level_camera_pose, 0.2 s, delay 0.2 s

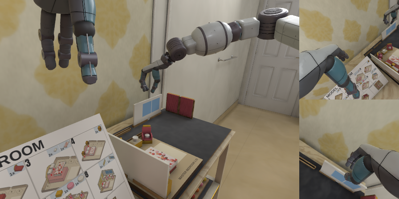R 11 281 962, -5 100 2, -83 -5 55, 23, tips 21 36 153, 34 79 154, 10 80 155. L -133 59 326, 0 100 0, 65 0 -76, 119, tips 22 14 152, 30 -130 154, 6 -130 154. Base. Camera 1287, 2 34 94, 100 -5 0
R503570490495600502417495555023t500500500i500500500m500500500 L467515332500600500565500424119t500500500i500500500m500500500 B500500500

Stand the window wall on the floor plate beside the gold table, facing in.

R503580496496600504421494561023
